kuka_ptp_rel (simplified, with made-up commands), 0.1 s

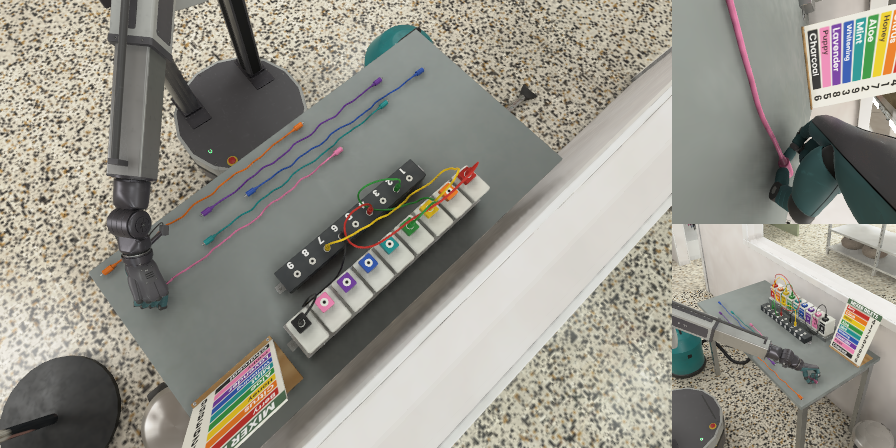R joints 43 71 257 18 -20 -75, 679 -586 1, 5 -64 -77, 100 8 0, 0, tips 17 35 104, 19 60 104, 7 32 72, -8 28 66, -16 31 57. Torso joints 662. Base. Camera 1008 -258 948, -20 18 -96, 61 79 2

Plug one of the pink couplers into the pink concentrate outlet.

PTP_REL {A1 0.00, A2 0.81, A3 -3.6, A4 -0.63, A5 -0.77, A6 0.67}
GRIP(0.3)
SET_thumb({thumb_x -1.0, thumb_y 1.0, thumb_z -1.0})
SET_index({index_x 0.0, index_y -2.0, index_z -0.9})
